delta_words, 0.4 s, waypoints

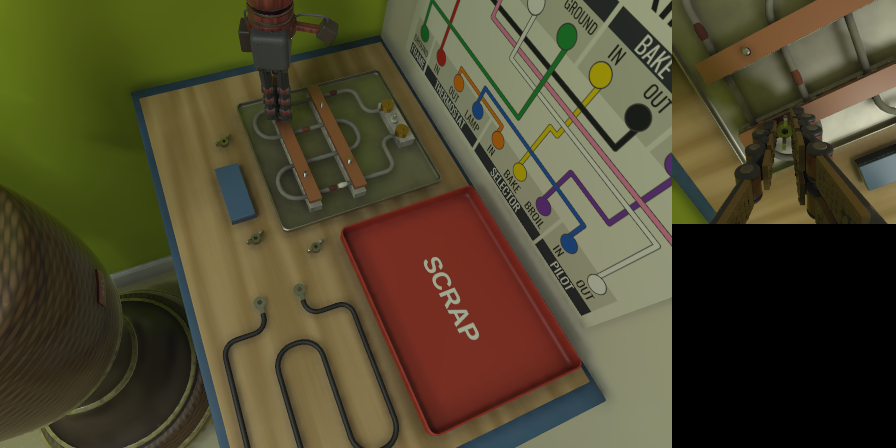R -63 574 514, 1 100 0, -2 0 -100, 13. Camera 651, 6 89 44, 100 -7 0

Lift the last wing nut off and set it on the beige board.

R left 25 up 21 away 1 cw 8 close 4
